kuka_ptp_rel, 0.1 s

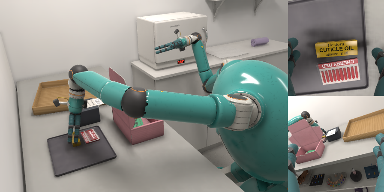R joints 44 52 63 114 -71 89 -89, 447 -387 224, 67 74 -7, 68 -65 -35, 126, tips 0 -75 146, 12 74 147, -12 74 147. L joints 130 56 -85 62 -91 90 -28, 702 246 52, 20 15 -97, 47 -88 -4, 125, tips 0 71 145, 12 -71 147, -12 -71 146. Torso joints 292. Base. Camera 177 1036 598, 25 -87 -42, -97 -25 -5

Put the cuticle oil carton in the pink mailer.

R: PTP_REL {A1 0.02, A2 0.01, A3 -0.05, A4 0.03, A5 -0.03, A6 -0.02, A7 0.03}
L: PTP_REL {A1 -0.58, A2 -0.05, A3 -0.13, A4 0.10, A5 -0.22, A6 -0.39, A7 1.08}
L: GRIP(118.3)
L: SET_thumb({thumb_x 0.0, thumb_y -5.0, thumb_z 0.0})
L: SET_index({index_x 0.0, index_y 3.5, index_z -0.7})
L: SET_middle({middle_x 0.0, middle_y 5.1, middle_z 0.1})
